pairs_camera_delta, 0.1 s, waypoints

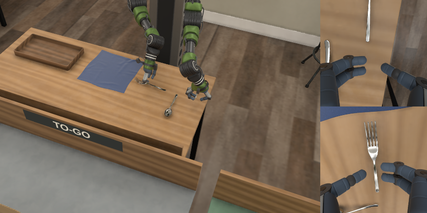R -63 -149 1924, -4 68 73, 40 -66 64, 26, tips 0 -22 129, 12 21 131, -12 21 131. L 202 -39 1833, -3 57 82, 94 30 -17, 26, tips 0 22 130, 12 -21 131, -12 -21 131. Base. Camera 1347, 4 -68 -73

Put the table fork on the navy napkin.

R: position x=-1 y=+10 z=+11 rotation rx=-0.4 ry=+0.2 rz=+0.1 grip=+1 thumb thumb_x=+0 thumb_y=+0 thumb_z=+0 index index_x=+0 index_y=+0 index_z=+0 middle middle_x=+0 middle_y=+0 middle_z=+0 | L: position x=+0 y=-15 z=+28 rotation rx=-0.2 ry=-0.2 rz=+0.1 grip=+1 thumb thumb_x=+0 thumb_y=+0 thumb_z=-1 index index_x=+0 index_y=+0 index_z=-1 middle middle_x=+0 middle_y=+0 middle_z=-1 | base forward=+0 left=+0 turn_left=+0.0
